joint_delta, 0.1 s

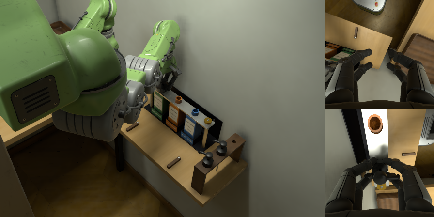R joints -31 53 7 28 146 106 1, 598 119 158, 0 0 -100, -100 6 0, 12, tips 20 -13 146, 18 15 146, -18 12 146, -18 -11 146. L joints 13 -19 66 71 105 164 21, 454 282 228, 0 0 -100, -31 95 0, 36, tips 19 26 146, 18 -25 147, -18 -25 147, -18 25 146. Torso joints 847. Base. Camera -161 -617 1089, 51 49 -71, 73 -69 5

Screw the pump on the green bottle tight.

R499513470519495507777488t498519490i500470484m500472484r500531482 L500499500501500500500501t500501500i500499501m500500500r500500501 B500500500
